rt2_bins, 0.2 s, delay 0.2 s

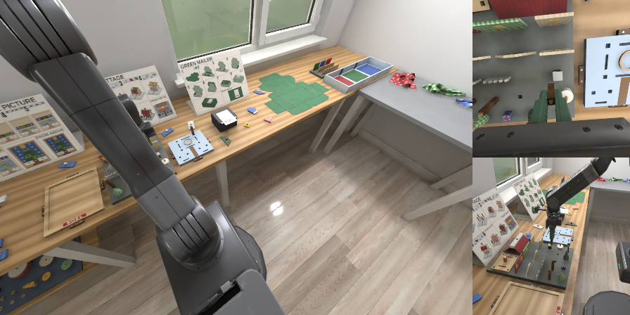R 536 22 113, 0 0 -100, 0 -100 0, 11. Base. Camera -106 -40 706, 51 -33 -80, -54 -84 0

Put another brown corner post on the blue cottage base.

0 145 94 123 128 128 128 252 128 128 128
